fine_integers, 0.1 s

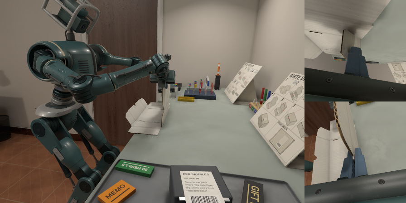R 559 -44 991, -1 81 -58, 100 1 1, 3. L 532 206 853, 12 -75 -65, 99 9 8, 0. Base. Camera 699 -957 1165, -21 94 -27, 98 22 1
55928,-4416,99083,-16373,-16633,-8498,259,53174,20553,85278,16256,17226,-6631,0,0,0,0

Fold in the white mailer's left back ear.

56068,-4561,98394,-16574,-16544,-8473,0,51290,17592,85441,15990,17757,-4711,0,-1,-5,-1
